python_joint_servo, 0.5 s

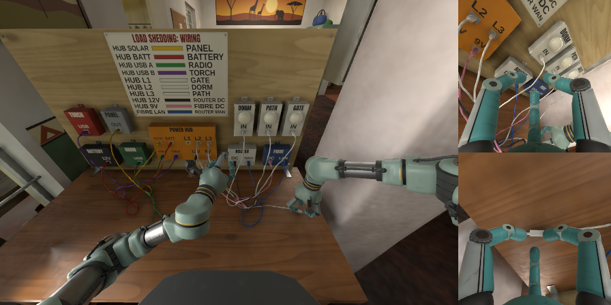R joints 95 47 -121 96 111 -74 29, 498 -306 24, 0 0 -100, 77 64 -1, 30, tips 0 -23 133, 20 11 132, -20 12 133. L joints 40 22 -59 132 3 -86 -110, 543 15 259, 95 -31 0, -5 -17 98, 33, tips 0 25 146, 21 -12 147, -21 -12 147. Torso joints 356. Base. Head 0 36. Camera 113 -1 607, 81 0 -59, 0 -100 0
right.servo_j([1.664, 0.825, -2.114, 1.684, 1.940, -1.291, 0.508])
right.gripper.move(0.030)
right.move_thumb(0.000, -0.023, 0.133)
right.move_index(0.020, 0.011, 0.132)
right.move_middle(-0.020, 0.012, 0.133)
left.servo_j([0.694, 0.380, -1.022, 2.307, 0.046, -1.496, -1.922])
left.gripper.move(0.033)
left.move_thumb(0.000, 0.025, 0.146)
left.move_index(0.021, -0.012, 0.147)
left.move_middle(-0.021, -0.012, 0.147)
torso.move(0.356)
base.move(0.000, 0.000, 0.000)
head.move(0.001, 0.628)

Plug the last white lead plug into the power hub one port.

right.servo_j([1.603, 0.812, -2.113, 1.666, 1.884, -1.243, 0.510])
left.servo_j([0.694, 0.380, -1.022, 2.306, 0.046, -1.495, -1.922])
left.gripper.move(0.034)
left.move_index(0.022, -0.013, 0.147)
left.move_middle(-0.022, -0.012, 0.147)
